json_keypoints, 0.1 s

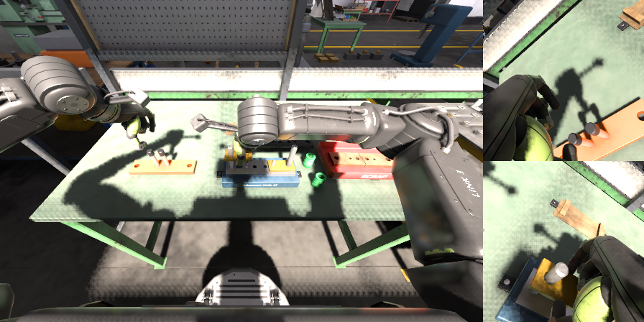R 432 11 87, -1 11 -99, 100 0 -1, 22, tips 16 21 107, 17 71 108, 6 45 63, -10 42 56, -22 41 51. L 459 269 131, 0 0 -100, -100 -2 0, 31, tips 16 -16 107, 16 -79 108, 6 -43 74, -10 -41 66, -22 -39 60. Base. Head 0 48. Camera 101 2 437, 67 0 -74, 0 -100 0
{"right": {"points": [433.4, -2.2, 206.2, 411.0, 10.7, 87.1, 453.1, 10.5, 86.6], "thumb": [16.4, 21.0, 106.9], "index": [16.7, 71.2, 107.7], "middle": [6.4, 44.9, 62.7], "ring": [-10.1, 42.4, 56.1], "little": [-21.8, 41.3, 50.8]}, "left": {"points": [459.4, 269.0, 251.3, 433.8, 268.9, 131.3, 484.5, 269.7, 131.2], "thumb": [16.1, -15.5, 107.3], "index": [16.0, -79.0, 108.0], "middle": [6.2, -43.4, 74.3], "ring": [-10.1, -40.6, 66.1], "little": [-21.7, -38.6, 59.5]}, "base": [0.0, 0.0, 0.000], "head": [0.002, 0.836]}

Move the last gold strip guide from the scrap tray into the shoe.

{"right": {"points": [433.5, -2.3, 201.0, 418.5, 10.6, 81.8, 445.7, 10.5, 81.5], "thumb": [17.5, 30.4, 104.1], "index": [18.0, 62.0, 104.4], "middle": [6.4, 44.4, 63.4], "ring": [-10.2, 42.7, 55.8], "little": [-21.4, 41.3, 50.7]}, "left": {"points": [459.2, 269.1, 251.4, 433.6, 268.8, 131.4, 484.3, 269.7, 131.3], "thumb": [15.9, -15.2, 107.6], "index": [15.6, -79.5, 108.0], "middle": [6.2, -42.8, 74.0], "ring": [-10.2, -40.8, 66.1], "little": [-21.5, -38.6, 59.5]}, "base": [-0.1, 0.2, 0.000], "head": [0.001, 0.834]}
